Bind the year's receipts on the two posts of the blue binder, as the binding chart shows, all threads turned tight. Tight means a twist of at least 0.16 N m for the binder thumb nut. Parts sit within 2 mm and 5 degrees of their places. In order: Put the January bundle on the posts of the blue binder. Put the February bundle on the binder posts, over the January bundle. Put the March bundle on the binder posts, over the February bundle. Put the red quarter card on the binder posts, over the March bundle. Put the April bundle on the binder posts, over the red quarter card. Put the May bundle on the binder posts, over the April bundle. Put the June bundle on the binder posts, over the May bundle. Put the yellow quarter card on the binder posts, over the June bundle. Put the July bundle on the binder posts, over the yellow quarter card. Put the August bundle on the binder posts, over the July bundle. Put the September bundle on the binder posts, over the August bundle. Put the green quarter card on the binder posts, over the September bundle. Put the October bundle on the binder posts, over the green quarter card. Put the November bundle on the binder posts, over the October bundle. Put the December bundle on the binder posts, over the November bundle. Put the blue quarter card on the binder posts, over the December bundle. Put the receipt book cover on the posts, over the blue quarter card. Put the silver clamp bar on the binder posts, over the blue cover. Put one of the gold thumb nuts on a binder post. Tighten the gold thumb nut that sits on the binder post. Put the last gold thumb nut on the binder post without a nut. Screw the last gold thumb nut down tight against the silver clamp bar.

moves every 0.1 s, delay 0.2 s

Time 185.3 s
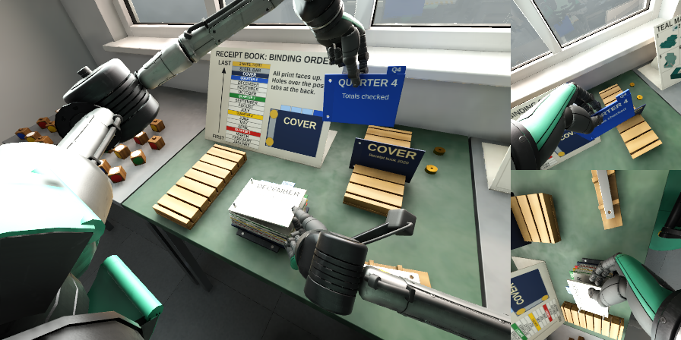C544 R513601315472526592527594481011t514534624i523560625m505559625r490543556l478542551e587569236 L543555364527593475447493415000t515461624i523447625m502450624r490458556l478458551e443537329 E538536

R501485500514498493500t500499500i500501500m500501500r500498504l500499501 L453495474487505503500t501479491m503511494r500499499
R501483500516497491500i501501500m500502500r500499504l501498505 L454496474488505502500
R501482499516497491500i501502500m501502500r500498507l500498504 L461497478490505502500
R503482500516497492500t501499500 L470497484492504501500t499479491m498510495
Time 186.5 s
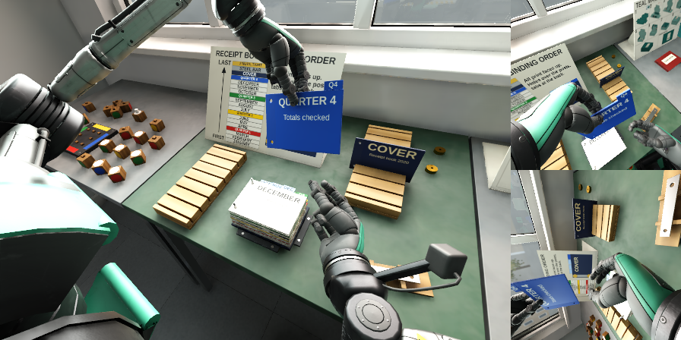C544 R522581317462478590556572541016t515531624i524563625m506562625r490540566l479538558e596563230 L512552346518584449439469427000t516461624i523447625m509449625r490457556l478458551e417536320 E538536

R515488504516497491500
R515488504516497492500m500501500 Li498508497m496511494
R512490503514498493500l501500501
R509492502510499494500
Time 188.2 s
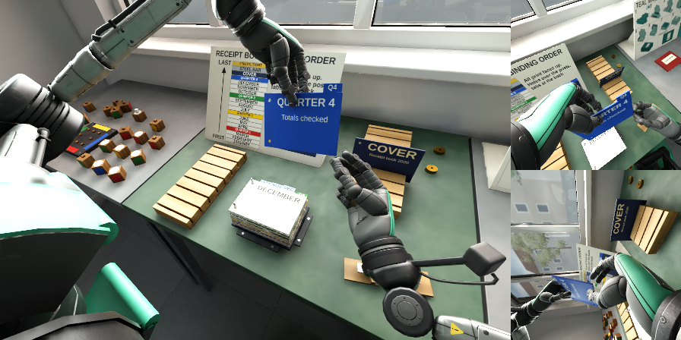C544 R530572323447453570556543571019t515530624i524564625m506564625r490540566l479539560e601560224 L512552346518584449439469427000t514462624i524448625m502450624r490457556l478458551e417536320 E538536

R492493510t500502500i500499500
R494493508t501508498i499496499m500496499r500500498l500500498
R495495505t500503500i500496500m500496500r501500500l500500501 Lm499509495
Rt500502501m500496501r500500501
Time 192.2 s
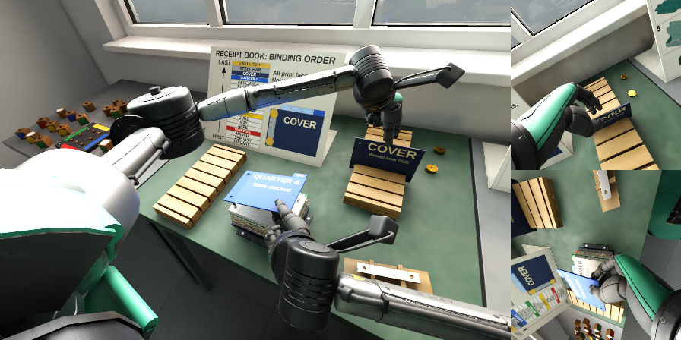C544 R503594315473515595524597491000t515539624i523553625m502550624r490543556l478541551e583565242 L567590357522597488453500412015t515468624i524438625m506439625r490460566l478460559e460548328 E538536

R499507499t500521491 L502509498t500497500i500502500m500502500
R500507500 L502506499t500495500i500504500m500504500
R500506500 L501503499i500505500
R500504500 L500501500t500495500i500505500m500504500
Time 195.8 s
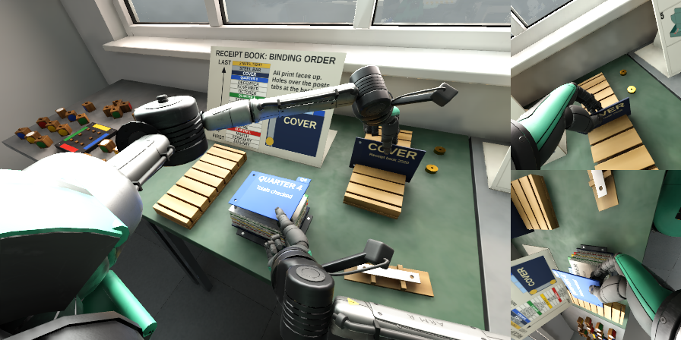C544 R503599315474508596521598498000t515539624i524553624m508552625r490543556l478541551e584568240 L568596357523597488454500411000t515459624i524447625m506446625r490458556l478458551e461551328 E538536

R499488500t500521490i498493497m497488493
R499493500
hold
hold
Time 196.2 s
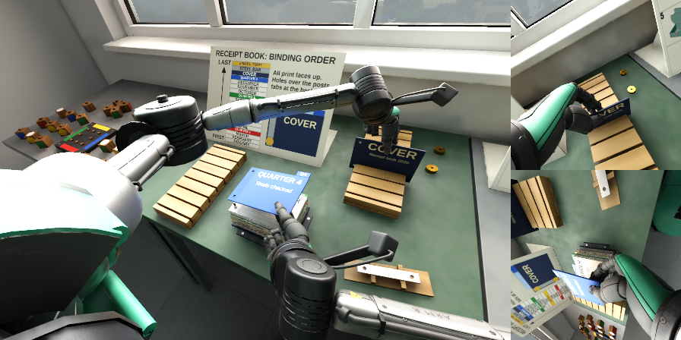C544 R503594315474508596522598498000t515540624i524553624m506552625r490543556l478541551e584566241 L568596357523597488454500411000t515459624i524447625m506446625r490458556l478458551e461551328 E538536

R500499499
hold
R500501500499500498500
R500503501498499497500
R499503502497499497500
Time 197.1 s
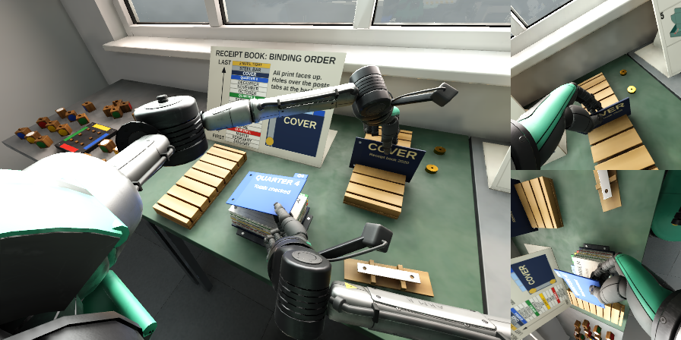C544 R503595315473513595526596494000t514539624i523553625m505551625r490543556l478541551e583565242 L568596357523597488454500411000t515459624i524447625m506446625r490458556l478458551e461551328 E538536

R500506499
R500504499
R500501500
hold
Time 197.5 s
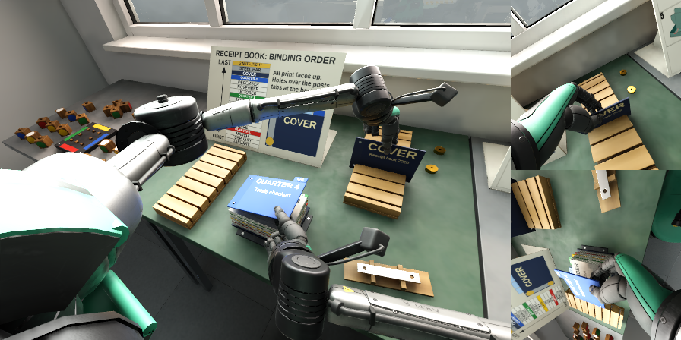C544 R503598315473513595526596494000t514539624i523553625m505551625r490543556l478541551e583566242 L568596357523597488454500411000t515459624i524447625m506446625r490458556l478458551e461551328 E538536

hold
R500499500496500498500 L500489500
R499499501492500495500 L500477500e500488502
R499498502491500494500 L500466500e500484503
R499498501492500495500t500516494i499494498m500490495 L499459500e501483503
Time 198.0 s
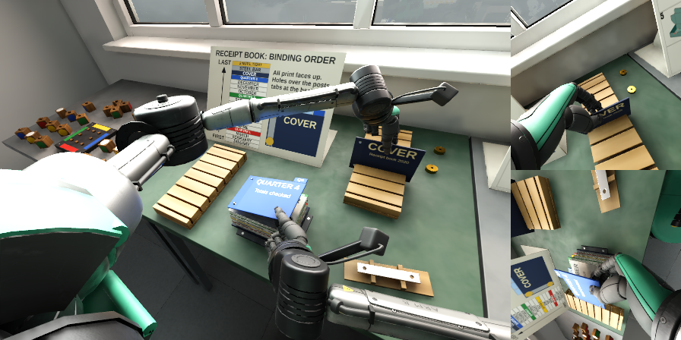C544 R503598315473514595527596493000t514539624i523553625m505551625r490543556l478541551e582565242 L568596357522597488454499411000t515459624i524447625m506446625r490458556l478458551e461551328 E538536

R500499501t500505498i500498499m500497498 L500453500e503482503
R500499502t500499500i500501500m500501500 L500447500e504479502
Rt500499500i500501500 L495448498498500500500e501479502
Rt500498500i500502500m500502500 L486450497496501500500
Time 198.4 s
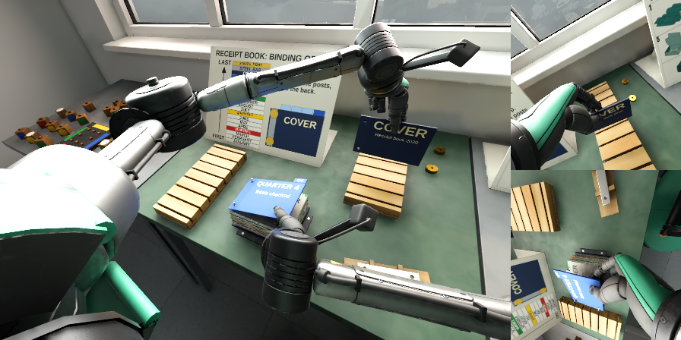C544 R503598316475527593533592482000t514539624i524553625m503551625r490543556l478541551e580563246 L568578357523597488454500411000t515459624i524447625m506446625r490458556l478458551e462543329 E538536

Rt500498500i500502500m500502500 L470466495492503501500
R500500500t500495500i500505500m500507500r500499501l500499501 L457480492489506501500
R506501499i500505500m501507500r500499502l501498503 L450490490487507501500
R512502497t501497500m502506500r500498506l501498505 L448492490486507501500
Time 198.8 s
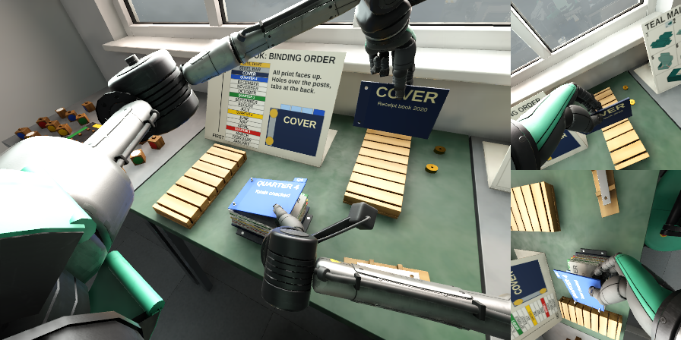C544 R503598316475527593533593482003t514536624i524556625m504554625r490543556l478541551e579563246 L561559355522596482452495412000t515459624i524447625m506446625r490458556l478458551e458536330 E538536

R516502496i500502500m501504501r500499504 L448493489485507502500
R517503496m501505502 L448494489485507502500i496513494m499509495r499499499
R515503497m501504502r500498503l500500502 L448494490485507502500e462498490
R513502497501500499500m502503501r500498503 L449494490486506501500
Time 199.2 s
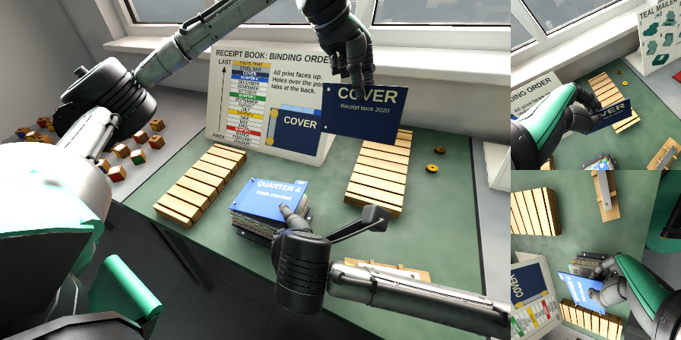C544 R507599315475527593533593482012t515532624i524561625m505559624r490541561l479539555e583562243 L540554350518591463444478420000t515459624i524447625m506446625r490458556l478458551e441537329 E538536

R508496497504499497500m501500500r500499503l500500502 L457494491488505501500
R503489498509498495500m500499499r500500502e504500497 L467497493490505501500
R501484500513498494500l501500502 L482498496
R501483500515497493500r500501501 L494500499498501501500
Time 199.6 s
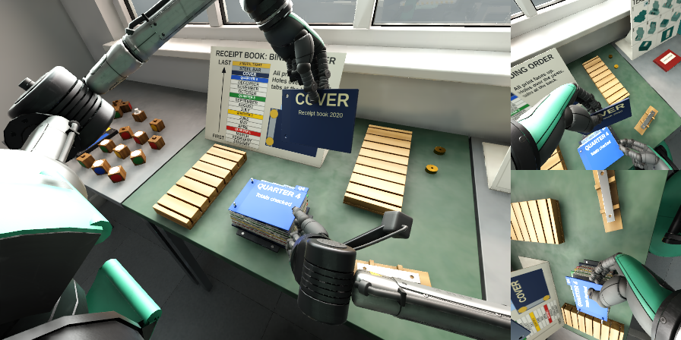C544 R512599314474526593535592484014t515532624i524561625m507563626r490539564l478539557e588561240 L519552345513583445438464430000t515459624i523447625m506446624r490457556l478458551e426537324 E538536

R502482500516497492500r500501501
R504482500516497492500
R506483501516496493500
R510485502516496492500t500499500i500501500m500501500
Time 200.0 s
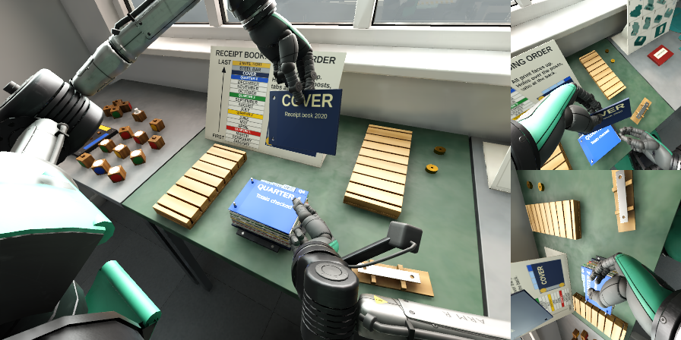C544 R513591314472509596545589505014t515532624i524561625m507562625r490540565l479539559e589560240 L514551344511580441436460434000t515459624i523447625m506446624r490457556l478458551e423536323 E538536

R513487503516497492500
R515488504516497492500i500502500
R516489504516497492500t500499500
R516488504516496493500m500501500
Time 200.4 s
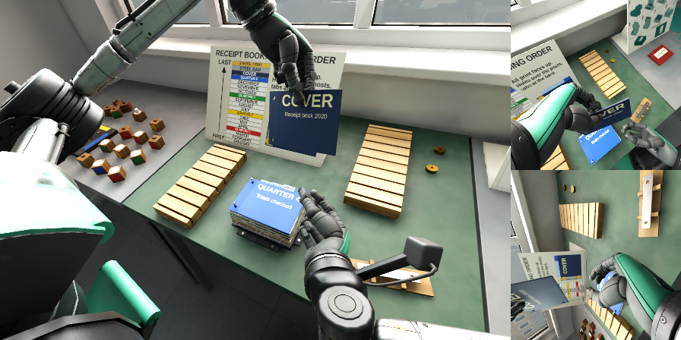C544 R517584315467490594554580528015t515532624i524562625m507562625r490540566l479539559e593557238 L514551344511580441436460434000t515459624i523447625m506446624r490457556l478458551e423536323 E538536

R516488504516496493500
R516488504516496492500t500499500m500501500
R516488504516497492500
R516488505516497493500t500499500i500501500m500501500
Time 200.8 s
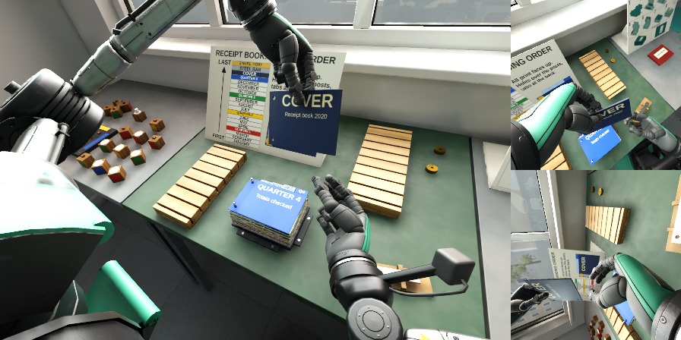C544 R522579317461475588559566546017t515531624i524563625m507563625r490540566l479539559e598554233 L514551344511580441436460434000t515459624i523447625m506446624r490457556l478458551e423536323 E538536

R513490504513497494500
R510493502510498495500
R506496501506499497500
hold
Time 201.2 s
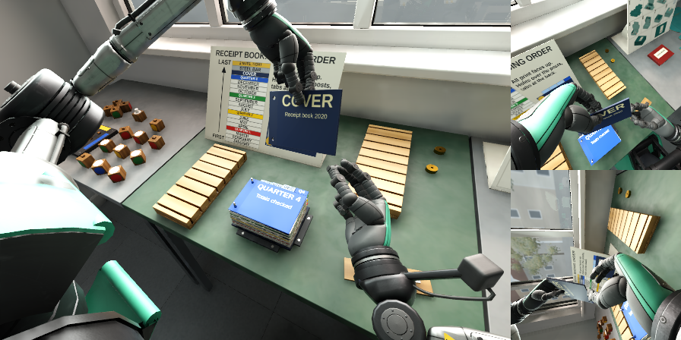C544 R529573318452459577563545563019t515530624i524564625m507564625r490540566l479539559e601552230 L514551344511580441436460434000t515459624i523447625m506446624r490457556l478458551e423536323 E538536

hold
hold
R495494505498502500500t500501500m500499500
R490489511497504500500t501506499i499498500m500497499r500500499l500500499
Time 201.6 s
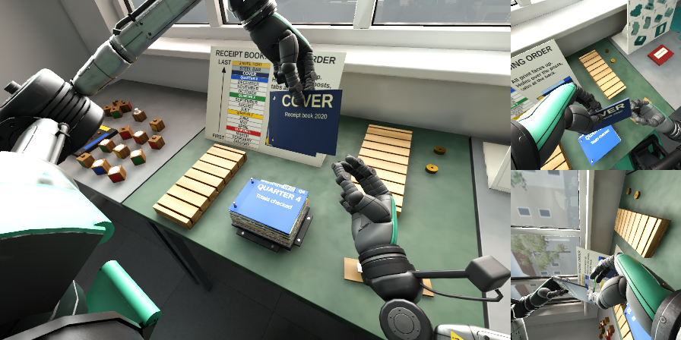C544 R531572319450456575564540566019t515530624i524564625m507564625r490540566l479539559e601552229 L514551344511580441436460434000t515459624i523447625m506446624r490457556l478458551e423536323 E538536

R489488514t501500500i500501500m500499500r500500501l500500501
R491491513t501506499i500498500m499497499r500500499l500500499
R493493511500501500500t500499501i500499501m500499501r500500501l500500501
R494495509t500501500i499500500m500499500
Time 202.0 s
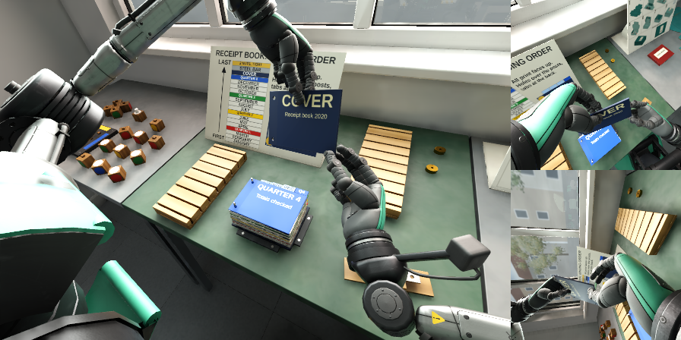C544 R527568323453458578566542563016t515532624i523564625m507563625r490540566l479539559e599551233 L514551344511580441436460434000t515459624i523447625m506446624r490457556l478458551e423536323 E538536

R496496506t500507498i499496499m500496499r500501499l500500499
R498497503t499502501i500495500m500496500r500501500l501500500
Rt499501501i501497500
Rt500500502i501497501m500497501r500500501l500500501
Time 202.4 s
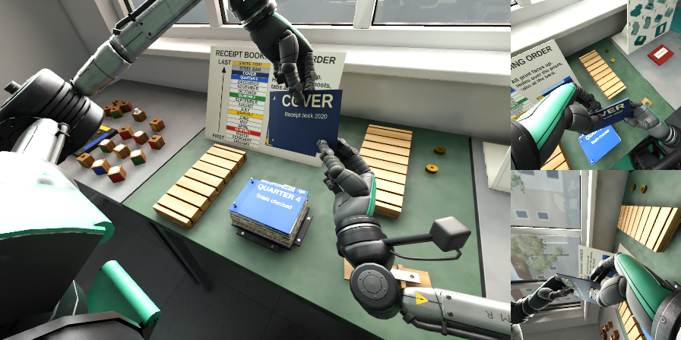C544 R525566327453458578566542562008t516537623i523561625m506559624r490541565l478539559e596551236 L514551344511580441436460434000t515459624i523447625m506446624r490457556l478458551e423536323 E538536

R500500500t500504500i500496500m500496500
Rt500505500i500495500m500495500
Rt500506500i500494500m500495500
Rt500500499i500495500m500500499 Lt502484494i498510496m500507497
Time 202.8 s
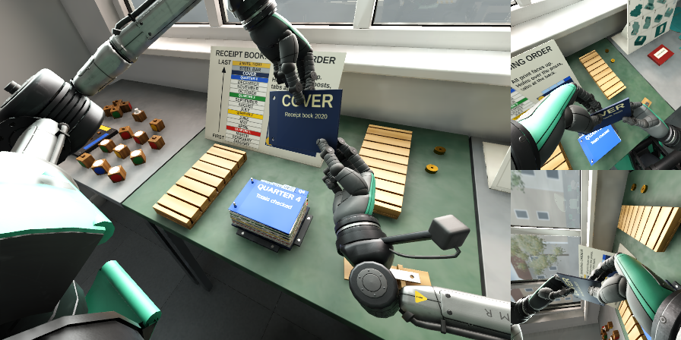C544 R525566327453458578566542562003t515538625i524556626m506555625r490541566l478539560e596551236 L514551344511580441436460434000t515459624i523447625m506446624r490457556l478458551e423536323 E538536

Rt501510496i499496498m500496497r500500499l501500499 L500499500t501495498i499503499m500502499
Rt502519492i498494496m499492495r500500497l501500497 L500498501t500501500i500499500m500499500
Rt503525489i497492495m499490495 L499497502t500501500i500499500m500499500
R499501499499500501500t503522490m499490495r500500497l501500497 L499494504t500501500i500498500m500498500
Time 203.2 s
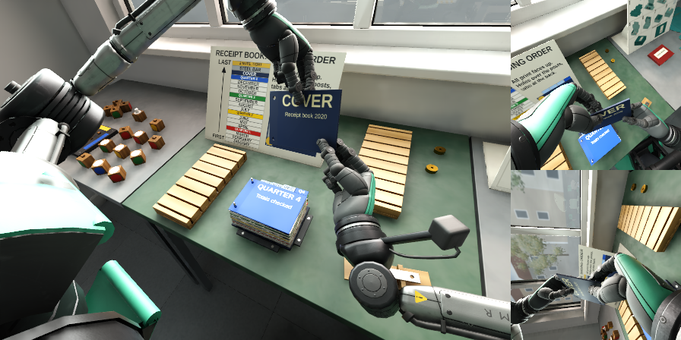C544 R525566327453458578566542562000t515538625i524553626m506554625r490541566l479539560e596551236 L514551344511580441436460434000t515460624i524447625m506446625r490457556l478458551e423536323 E538536

R496510493497500503500t503521491i498490496r500500497l501500497 L498486509t500502500i500498500m500498500
R492518488494501505500r500500497e497507500 L497478515t500505500i500494500m500494500r500501501l500501501
R488517488487502509500i498489496r500500497l500500498 L497476517t500506500i500493500r500501502l500500503
R483512490481502513500t502520491r500500497l500500498 L498479514i500495500m500496500r500500505l500501504
